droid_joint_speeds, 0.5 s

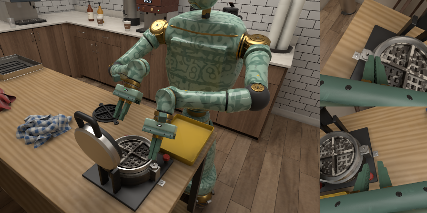R joints 57 28 -53 115 62 -118 -82, 559 -128 135, 64 0 -77, -1 -100 -1, 18. L joints 83 19 -90 89 64 -96 -64, 626 80 91, 63 12 -77, 19 -98 1, 2. Torso joints 289. Base. Camera 1044 348 604, -73 -43 -53, -53 85 4

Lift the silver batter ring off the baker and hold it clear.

[0.00, 0.00, 0.00, 0.00, 0.00, 0.00, 0.00, 0.83, 0.11, 0.09, 0.08, 0.14, 0.18, -0.15, 0.00, 1.00, 0.000, 0.000, 0.000, 0.000]
